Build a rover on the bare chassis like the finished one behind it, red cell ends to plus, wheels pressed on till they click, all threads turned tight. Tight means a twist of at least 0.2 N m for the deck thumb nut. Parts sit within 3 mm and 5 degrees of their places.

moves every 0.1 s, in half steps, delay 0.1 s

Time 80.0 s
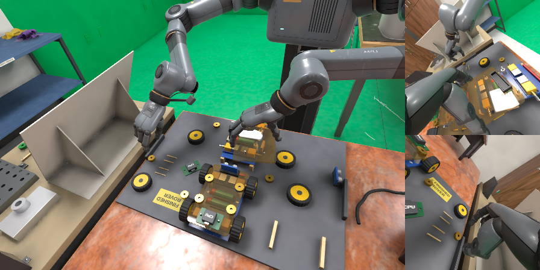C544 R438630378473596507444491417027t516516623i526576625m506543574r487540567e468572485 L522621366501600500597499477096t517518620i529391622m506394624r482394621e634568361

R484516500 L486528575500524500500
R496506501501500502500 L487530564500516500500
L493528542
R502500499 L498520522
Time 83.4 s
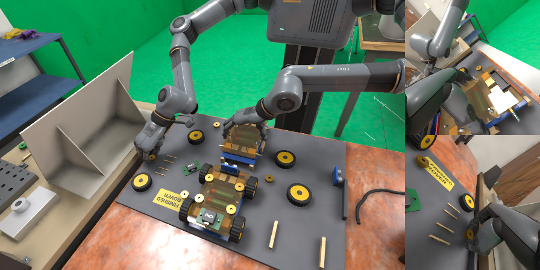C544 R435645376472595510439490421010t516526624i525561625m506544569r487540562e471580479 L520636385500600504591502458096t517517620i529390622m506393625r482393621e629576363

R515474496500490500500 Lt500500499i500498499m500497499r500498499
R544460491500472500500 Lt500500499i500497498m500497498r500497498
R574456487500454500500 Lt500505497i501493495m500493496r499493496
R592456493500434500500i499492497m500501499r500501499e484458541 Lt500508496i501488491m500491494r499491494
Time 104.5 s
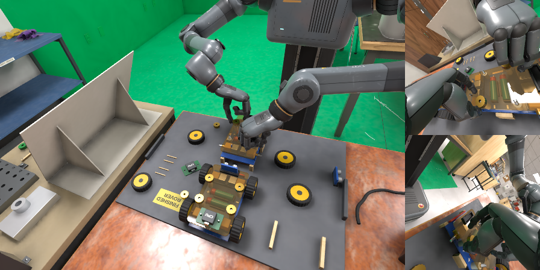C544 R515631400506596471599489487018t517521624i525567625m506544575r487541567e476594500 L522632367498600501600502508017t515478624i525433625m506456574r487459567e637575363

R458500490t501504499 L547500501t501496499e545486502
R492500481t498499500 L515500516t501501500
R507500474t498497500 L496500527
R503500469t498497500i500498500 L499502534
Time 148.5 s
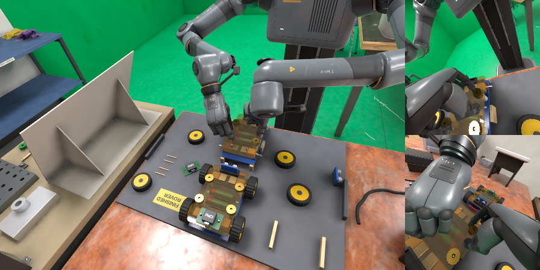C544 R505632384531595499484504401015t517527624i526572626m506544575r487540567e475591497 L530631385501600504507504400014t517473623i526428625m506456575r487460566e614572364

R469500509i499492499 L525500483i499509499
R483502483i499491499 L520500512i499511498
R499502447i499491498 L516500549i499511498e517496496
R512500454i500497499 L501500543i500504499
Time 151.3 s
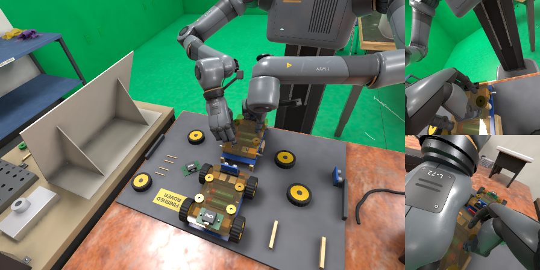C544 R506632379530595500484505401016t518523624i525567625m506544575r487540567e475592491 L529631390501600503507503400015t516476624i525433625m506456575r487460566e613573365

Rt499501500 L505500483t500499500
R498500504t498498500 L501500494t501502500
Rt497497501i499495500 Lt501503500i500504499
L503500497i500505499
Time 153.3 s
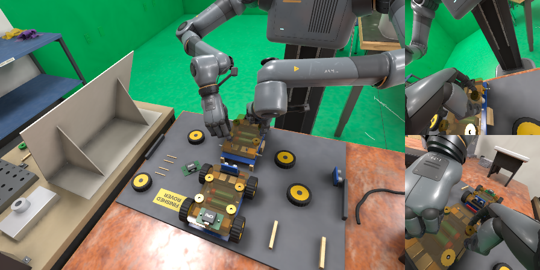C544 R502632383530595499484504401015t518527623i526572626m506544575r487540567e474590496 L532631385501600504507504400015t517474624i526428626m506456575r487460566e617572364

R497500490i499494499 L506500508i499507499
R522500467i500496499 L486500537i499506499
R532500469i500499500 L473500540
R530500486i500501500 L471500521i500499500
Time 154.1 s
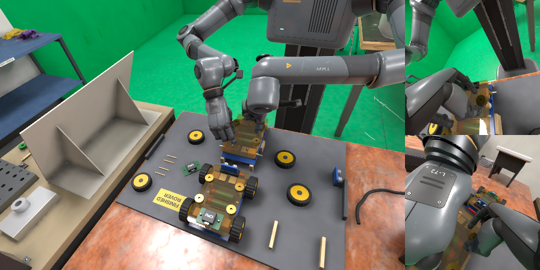C544 R507632379530595499484505401015t516524624i525566625m506544575r487540567e475592491 L528631390501600503507503400015t517476624i525434625m506456575r487460566e613573365

R467500532t500501500 L527500463t500499500
R468500515t500499500 L528500480t500501500e527490492
R469502507 L529500485
R474502506i499494499 L524500486i499506499
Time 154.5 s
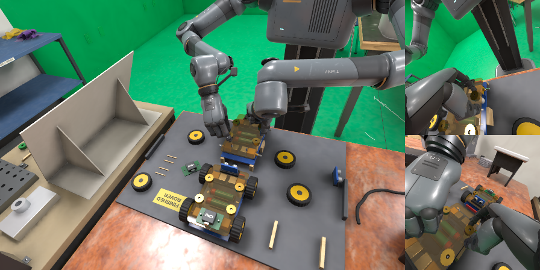C544 R502632383530595499484504401015t517527624i526572625m506544575r487540567e474590496 L533631385501600504507504400015t517474623i526428625m506456575r487460566e617572364

R496500488i499494499 L508500507
R522500467 L486500537i499506499
R533500468i500500501 L473500540
R533500487i500501500 L471500521i500500501
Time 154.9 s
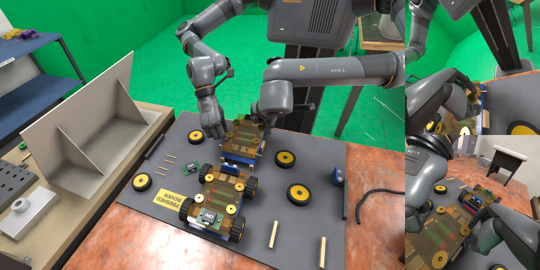C544 R501632381530595499484504401013t517526624i525566624m506544575r487540567e474590494 L534631387501600504507504400013t517475623i525434624m506456575r487460566e618572363

R531500493t501503500i500501500 L473500514i500498500
R529500495t503505500 L477500513t499495500
R506500511t502506499 L494500489i500498500
R479502532 L514500463t500496500
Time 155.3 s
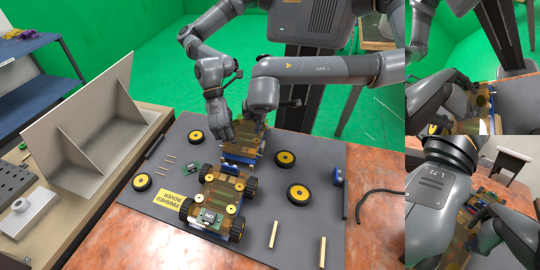C544 R507632379530595499484505401016t516524624i525567625m506544575r487540567e475593491 L528631390501600503507503400015t516476623i525434625m506456575r487460566e613573365

R467500532t500501499 L527500463t501498500
R468500515t499499500 L529500479
R469500507e493482511 L529500485t501501500i500503499e525492490
R474502506i500494499 L524500486t500502500i499506499
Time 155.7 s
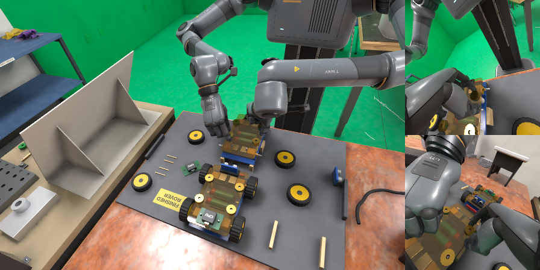C544 R502632383530595499484504401015t517527623i526572626m506544575r487540567e474590496 L533631385501600504507504400014t517473624i526428626m506456575r487460566e617572364

R496500488t500499500 L506500508i500506499
R521500468i500497500 L486500537i500505499
R535500470i500500501 L474500538
R532500485i500501500 L471500521i500499500
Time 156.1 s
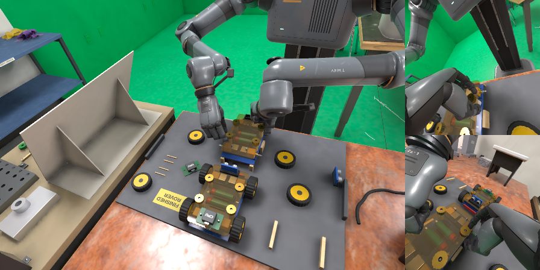C544 R501632381530595499484504401013t517526623i525566625m506544575r487540567e474590494 L534631387501600504507504400012t517474624i525434625m506456575r487460566e618572363

R529498495 L471500515
R529500495t503505500 L476500514t500496500
R520496502t503506500 L483496501t500495499
R507490518t501503500 L492490483
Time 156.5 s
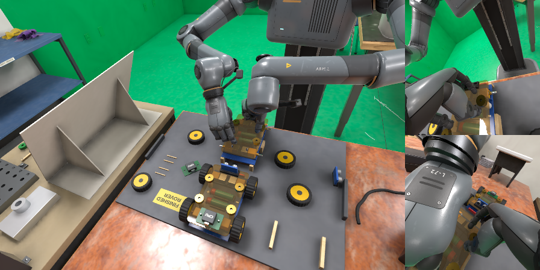C544 R507632379530595499484505401015t516524623i525567625m506544575r487540567e475592491 L528631390502600503507503400015t517476624i525434624m506456575r487460566e613573365

R499492518t500501500 L496490483t500499500
R499496508t499499500 Lt500501500
hold
hold
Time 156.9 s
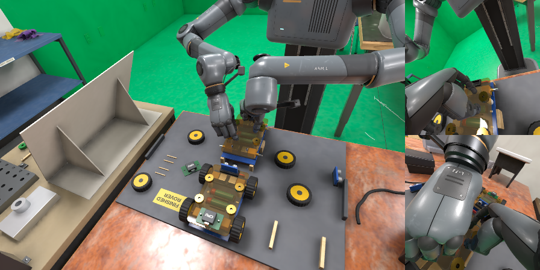C544 R508631381530595499484504401013t517527623i525567625m506544575r487540567e475591493 L527630388501600504507503400012t517474623i525433624m506456575r487460566e611572365

R500494500t500497500i500502500 L502484499t500503500i500497500
R501484502t500496500i500504500 L505470496t500508500i501492500
R501472502 L526464474500502500500t500513500i501487500e524476488
R500464500 L551470452500506500500t500517500i501484500e542476485
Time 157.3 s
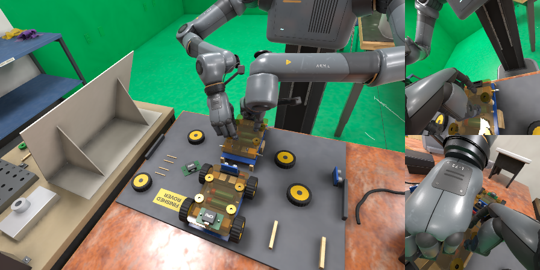C544 R508629381530595499484504401016t517524624i525569625m506544575r487540567e475591493 L527626387501600504507503400017t517477623i526430625m506456575r487460566e612571365

R500470500 L575482427500510500500t500515500i501486500e557482485
R500482500 L590494415500514500500e564486487
L594500409500516500500
L595506411499516498500
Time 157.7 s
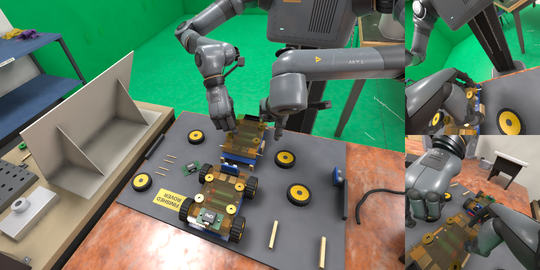C544 R508623381530595499484504401019t517522624i526571625m506544575r487540567e473589492 L542622373501600503500503400043t517494624i527413625m506456575r487460566e624566361

R500500500 L594512409499516498500
L592516411499516498500e544492501
L584522420499512498500e534494501
L570526434499508498500e528500503
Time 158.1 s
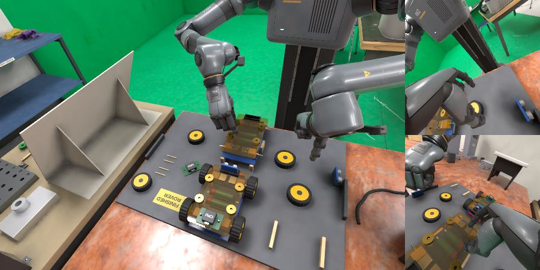C544 R508623381530595499484504401019t517522624i526571625m506544575r487540567e473589492 L562624354501600503488503401045t516496623i527412625m506456575r487460566e635565361

L545526457e511506501
L524522476499502498500
L509514492
L502506499
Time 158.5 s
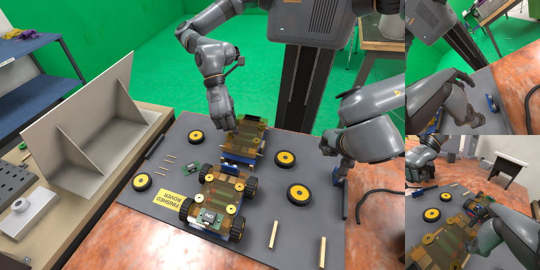C544 R508623381530595499484504401019t517522624i526571625m506544575r487540567e473589492 L573629344501600503484503401045t517496623i527412625m506456575r487460566e639566361

L500500500500500500500
hold
hold
Rt500496501i500505502m500500505
Rt500486502i502517503m500505523
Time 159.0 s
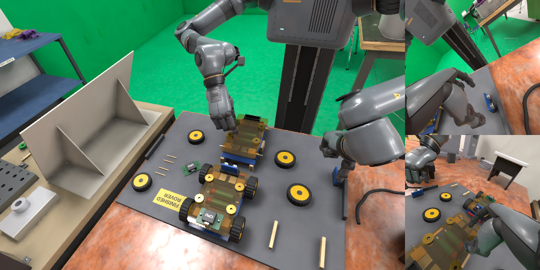C544 R508623381530595499484504401019t517522624i526571625m506544575r487540567e473589492 L574630344501600503484503401045t517496623i527412625m506456575r487460566e639566362

Rt500474500i502524501m500524541
Rt500471498i503528497m500555543
Rt500478497i502520496m500554527
Rm500541509
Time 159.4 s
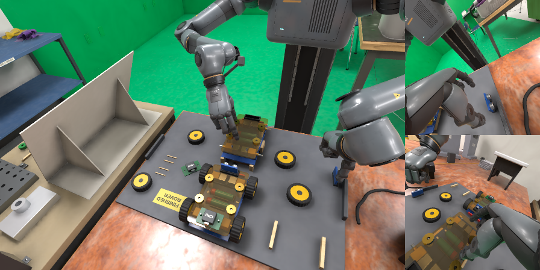C544 R508623381530595499484504401065t517499625i528595626m506565616r487540567e473589492 L574630344501600503484503401045t517496623i527412625m506456575r487460566e639566362

Rm500518500
hold
R500498500t500502501i500497501m500497500
R501492502500494500500t500508502i499492501m500490500
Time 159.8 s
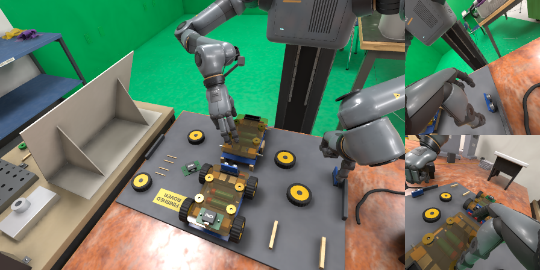C544 R508623381530595499484504401096t516488622i529606623m506606625r487540567e473589492 L574630344501600503484503401045t517496623i527412625m506456575r487460566e639566362

R503486503500484503500t500511502i499489501m500488500
R502486509499462506500t500513501i499488500m500489500
R504488515499440508500i499489500m500488500
R505492519498422510500i499488500m500488500
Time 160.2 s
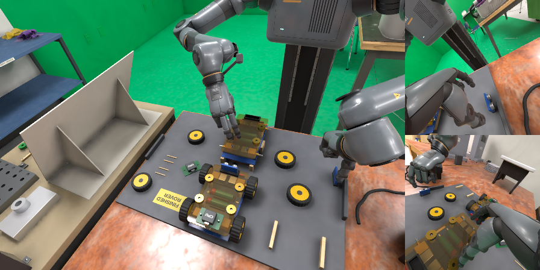C544 R508621382528596503498504400081t516497624i528594625m506594625r487540567e472586492 L574630344501600503484503401045t517496623i527412625m506456575r487460566e639566362

R508496519495412509500i499488500m500488500
R507498518493410508500t500502498i499489500m500490500
R508498517493408508500t500508499i500495500m500495500
R507498518491408508500t500510500i500496500m500496500
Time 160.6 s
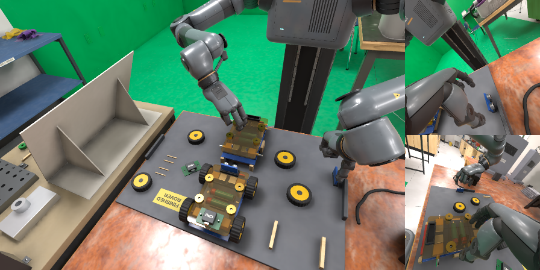C544 R509620387516598513556502417060t517504624i527580625m506580625r487540567e471581486 L574630344501600503484503401045t517496623i527412625m506456575r487460566e639566362

R508500519489410506500t500511500
R508502519490408503500t500502500i500497500m500497500r500500499
R506504521490408503500t500501500i500499500m500499500r500501500
R505506519488408502500
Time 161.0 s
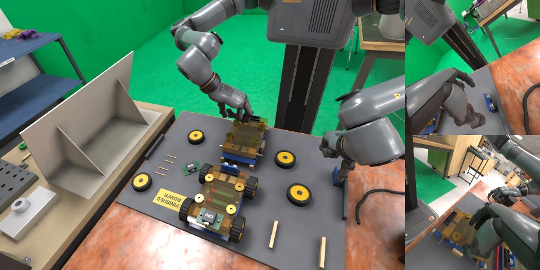C544 R510620390503599511596501471045t517514624i526576625m506576625r487540567e472581475 L574630344501600503484503401045t517496623i527412625m506456575r487460566e639566362

R503508520489412499500t500506499i500498499m500498499r500500499
R503512520492420496500t500502500i500501500m500501500r500499500e511494463
R504514517493430498500t500503500e503478472
R503514513496452498500r500500501e498472478
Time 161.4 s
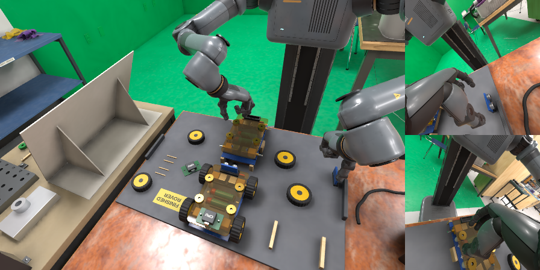C544 R511622395499600503594500535042t517517623i526574624m506575624r487540566e475581466 L574630344501600503484503401045t517496623i527412625m506456575r487460566e639566362

R501512507499474498500e498484491
R500508503499490498500e499494496
hold
R500500500500500500500
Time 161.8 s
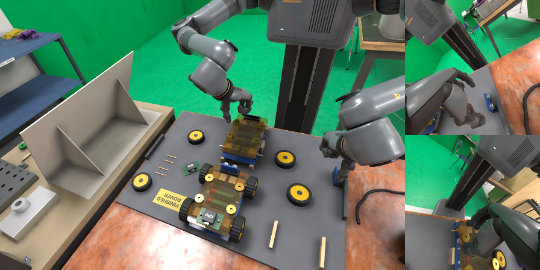C544 R512624396501600500582499557043t517517624i526576625m506576625r487540567e475577464 L574630344501600503484503401045t517496623i527412625m506456575r487460566e639566362

hold
R500502500t500503500i500497500m500497500
R500508500t500505500i500495500m500495500
R500516500t500505500i500495500m500495500
R500524500t500505500i499495500m500495500
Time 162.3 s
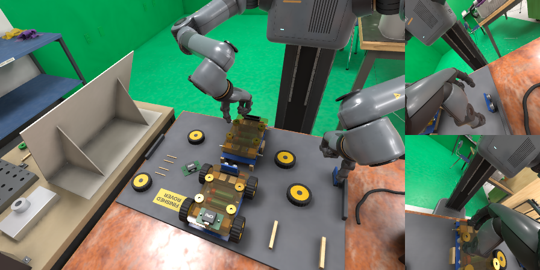C544 R511625396500600500582499557039t517519624i526574625m506574625r487540567e475577464 L574630344501600503484503401045t517496623i527412625m506456575r487460566e639566362

R501528502t500504500i499495500m500495500
R501524502t500504500i499494500m500495500
R500518500t500504500i499494500m500495500
Rt500505500i499494500m500495500
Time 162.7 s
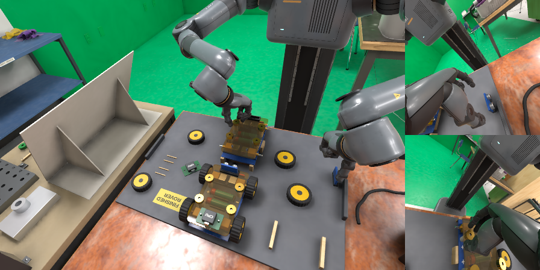C544 R512630396500600501583499556027t517524624i525567625m506568625r487540567e476579464 L574630344501600503484503401045t517496623i527412625m506456575r487460566e639566362

Ri499494500m500495500
Rt500505500i500499500m500494500
Rt500500499i500500499m500494500
Rt500507498i499493498m500497498r500500499
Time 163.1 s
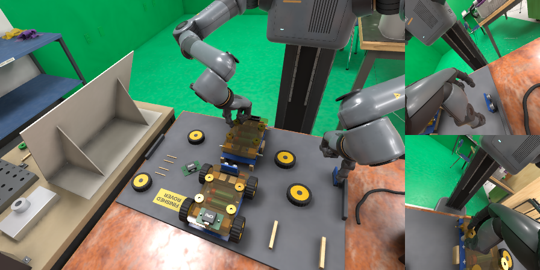C544 R512631396500600501582499557019t517528624i525564626m506562625r487540567e476580464 L574630344501600503484503401045t517496623i527412625m506456575r487460566e639566362

Rt502519494i499486496m500492495r500500497
Rt503530489i498481494m500487493
Rt505535485i498479492m500484492r500500497
R500500500500502500500t504531488i498481493m500486494r500500497
R500500500500512500500t504524491i499484494m500489495r500500497
R500500500500526500500m500490495r500500497
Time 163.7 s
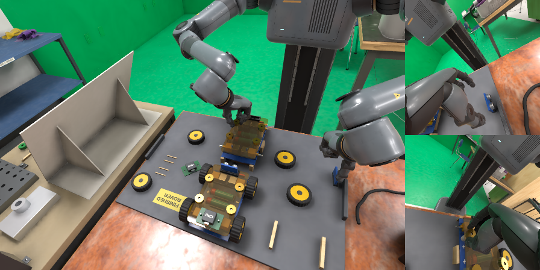C544 R512632396500600501583499556015t516531623i525563625m506560624r487540563e476580464 L574630344501600503484503401045t517496623i527412625m506456575r487460566e639566362

R498500501500542500500r500500497
R498500501500552500500
R500500500498556501500t505526490i499484494m500489494r500501497
R500500500498554501500t506529488i498482493m500487493
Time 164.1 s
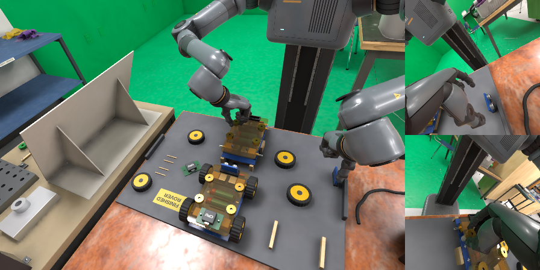C544 R512632396500600501595499531015t516530623i525562625m506561624r487540560e474581470 L574630344501600503484503401045t517496623i527412625m506456575r487460566e639566362

R500500500500552500500t505524491i499484494m500489495e486494547
R500500500499548498500t505526490r500501499
R500500500499546498500t505525491i499484495 L500500500
R498498501500544500500r500501499
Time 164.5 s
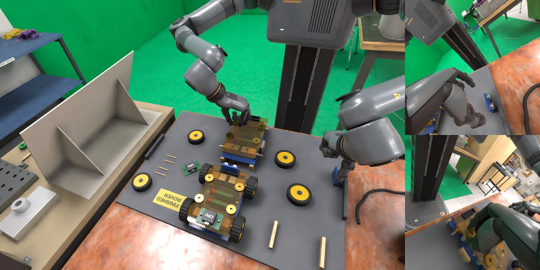C544 R512632396500600501600500493015t516530623i525562625m506560624r487541557e471580480 L574630344501600503484503401045t517496623i527412625m506456575r487460566e639566362

R498500501500544500500t505524491r500501499
R500500500500546500500t505526490i499483494
R500500500498546501500t505525491i499484494
R500500500498544501500t506528489i499483493m500488494
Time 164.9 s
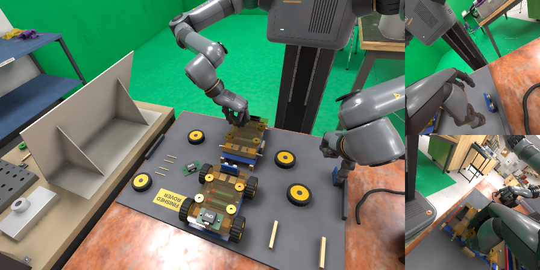C544 R512631396500600501592500460015t516530623i525562625m506561624r486543556e470580489 L574630344501600503484503401045t517496623i527412625m506456575r487460566e639566362

R500500500500544500500t506526490i499484494m500489495
R500500500500546500500t507529488i499482493m500487494
R500500500500546500500t507532486i498480492m500485493
R501500502500546500500t508534485
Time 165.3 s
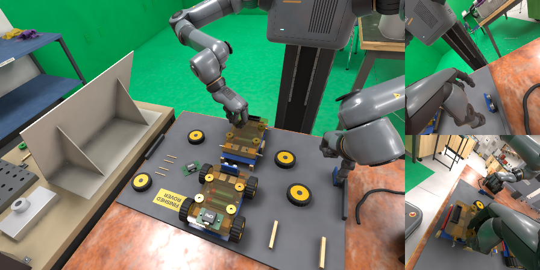C544 R512632396500600501573500432015t515530623i525562625m506561624r486543556e469579496 L574630344501600503484503401045t517496623i527412625m506456575r487460566e639566362

R501500502498546501500
R500500500498546501500m500485492
R500500500500546500500
R500500500500546500500
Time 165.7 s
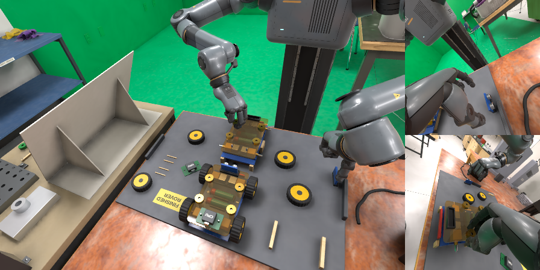C544 R512632397500600500547500412015t515530623i525562625m506561624r486543556e470580501 L574630344501600503484503401045t517496623i527412625m506456575r487460566e639566362

R500500500500546500500
R500500500500544500500
R500500500500534500500
R500498500500524500500
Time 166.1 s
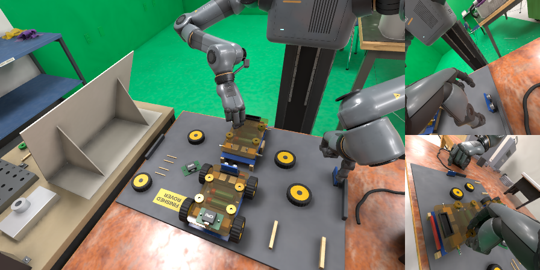C544 R512632397500600501516501401015t514530623i525562625m506561624r486543556e473586503 L574630344501600503484503401045t517496623i527412625m506456575r487460566e639566362

R500498500500518500500t512534485m500484492
R500500500500516500500
R500500500498516501500
R502500499500518500500i498479492m500488494
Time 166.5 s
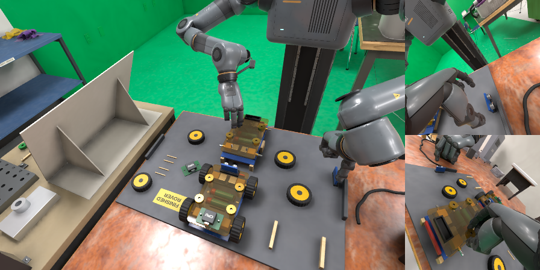C544 R512632397500600501501501400014t514530623i525562625m506558623r486543556e474589503 L573630344501600503484503401045t517496623i527412625m506456575r487460566e639566362

R503500500501528502500
R503500500500536500500t512535484m500489495
R503500500500526500500
R503500500500512500500
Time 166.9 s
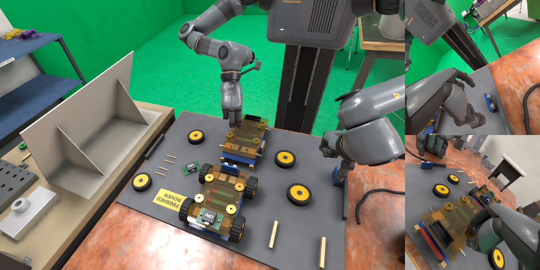C544 R512632397500600500482500402013t514530623i525562625m506557623r486543556e476594502 L573630344501600503484503401045t517496623i527412625m506456575r487460566e639566362

R503500497
hold
Rt511527490i499483494m500492496
Rt504510498i499494499m500497499
R502502499t500499500i500501500m500501500
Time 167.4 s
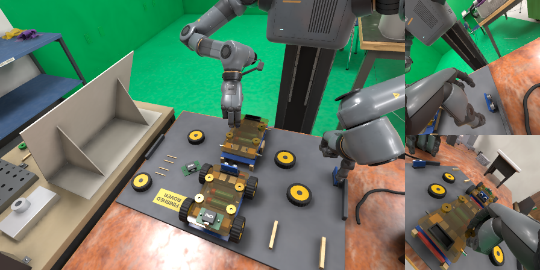C544 R512632397500600500478500402014t514530623i525562625m506558623r486543556e477595501 L573630344501600503484503401045t517496623i527412625m506456575r487460566e639566362

Ri500502500m500501500e497494497
Rt501499500i500502500m500502500
Rt501499500i500503500m500502500
R503502500500498500500t502496499i501506499m500507500r500499502
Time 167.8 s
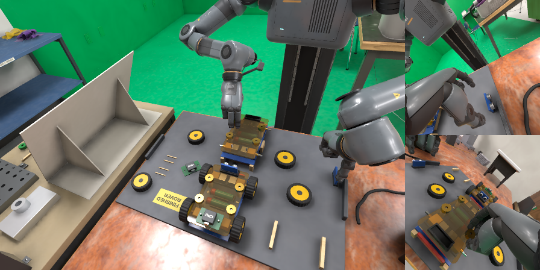C544 R512632397500600500477500403018t513527623i525564625m506560623r486543556e477594501 L574630344501600503484503401045t517496623i527412625m506456575r487460566e639566362

R503498500500490500500t503490499i501512499m500514500r500499505
R500494500500478500500t503488500i501515499m500519500r500497506
R497490500501458502500t502493501i501510500m500512501r500498506
R500490500503438500500i500502500m500504501r500499505
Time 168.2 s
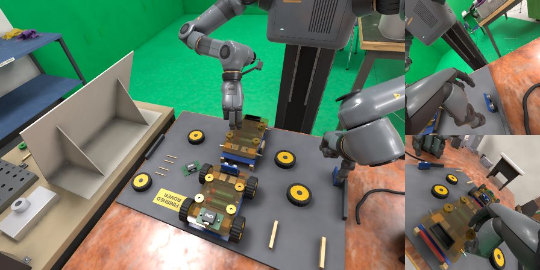C544 R512631396500600500485500401038t516519623i526575624m506573624r487541560e476592502 L574630344501600503484503401045t517496623i527412625m506456575r487460566e639566362

R500490500502422499500r500500504
R497492500500412500500t500501500m500498500
R497492500500410500500
R497490500502408499500i500499500r500500501
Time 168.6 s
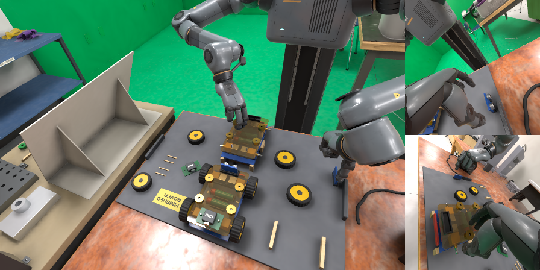C544 R512630397499600501539501408044t517517624i526577625m506577625r487540566e470580501 L574630344501600503484503401045t517496623i527412625m506456575r487460566e639566362

R499490498500406497500
R502490499500406497500
R502490499502406499500
R500490500502408499500
